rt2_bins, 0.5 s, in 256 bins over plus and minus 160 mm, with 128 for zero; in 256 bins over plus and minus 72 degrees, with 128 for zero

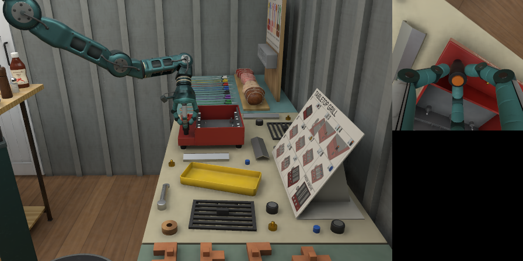R 577 -144 108, 0 1 -100, 55 83 1, 28, tips 0 -23 152, 19 11 151, -19 11 152. Base. Camera -116 -1259 627, 51 77 -39, 82 -57 -3

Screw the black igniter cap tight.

0 128 128 128 128 128 219 197 128 127 128 130 129 129 127 128 128 128 128 128
